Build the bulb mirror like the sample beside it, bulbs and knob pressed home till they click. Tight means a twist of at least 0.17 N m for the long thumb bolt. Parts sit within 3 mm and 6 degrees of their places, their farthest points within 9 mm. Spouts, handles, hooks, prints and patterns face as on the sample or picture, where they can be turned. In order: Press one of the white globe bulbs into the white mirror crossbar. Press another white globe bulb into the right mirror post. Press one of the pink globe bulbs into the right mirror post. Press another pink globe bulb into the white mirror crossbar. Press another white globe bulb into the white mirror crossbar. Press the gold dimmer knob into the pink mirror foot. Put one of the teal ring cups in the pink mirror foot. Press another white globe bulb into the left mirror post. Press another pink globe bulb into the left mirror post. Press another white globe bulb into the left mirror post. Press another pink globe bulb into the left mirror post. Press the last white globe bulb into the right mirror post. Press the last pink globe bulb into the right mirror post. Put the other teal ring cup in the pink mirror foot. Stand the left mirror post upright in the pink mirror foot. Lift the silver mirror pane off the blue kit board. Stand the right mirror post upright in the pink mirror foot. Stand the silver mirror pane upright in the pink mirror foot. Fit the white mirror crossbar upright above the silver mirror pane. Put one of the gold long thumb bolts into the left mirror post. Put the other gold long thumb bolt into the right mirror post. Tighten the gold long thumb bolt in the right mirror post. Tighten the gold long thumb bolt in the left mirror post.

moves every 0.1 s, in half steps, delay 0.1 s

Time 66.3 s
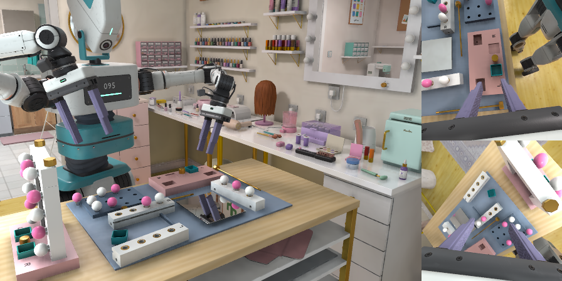C515 R424565488530595495406531515088e330511484 L502594576476594475437504578047e504533667

R475600549483456522460e534496492 L586436529505490485500
R486608523483456522471e544514482 L577444524503492486500
R493608503485460521500e551526477 L565452521502494488500
R499600492487466516500e549526482 L552462515502494490500
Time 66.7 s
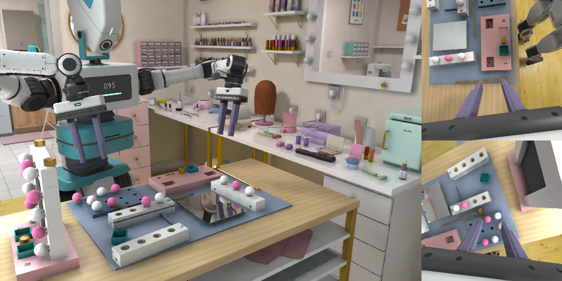C515 R420584497517598491403516483048e336512482 L518582581486596476433509574047e503529667

R500586489490470513500e543530484 L538472513503496492500
R501566491491476510500e536526487 L520484507
R501548493492484508500
R500526496495492504500 L501500502500498500500
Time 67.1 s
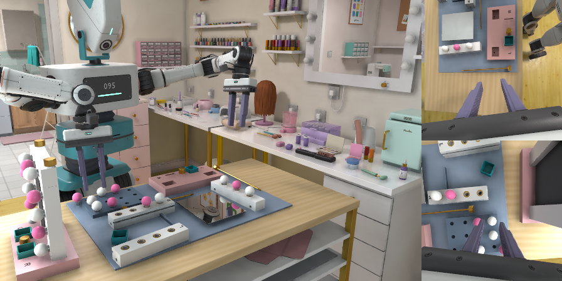C515 R419603495509599486408502460038e346517478 L527575584492597477432511572047e503527666

hold
hold
hold
R500516500
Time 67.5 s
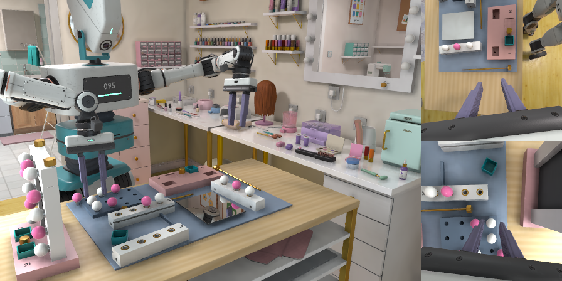C515 R419607495507598484410500457038e348518477 L527575584492597477431511571047e503527667

R500534500
R501538502e510528492
R500536500e505532491
R499528498e502522495
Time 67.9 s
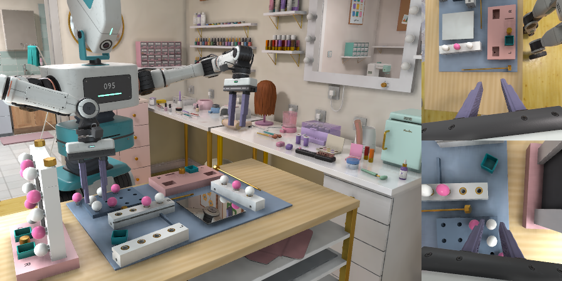C515 R420613495507598484410500457038e350523476 L527575584492597477431511571047e503527667

R500520500
hold
hold
R500500500
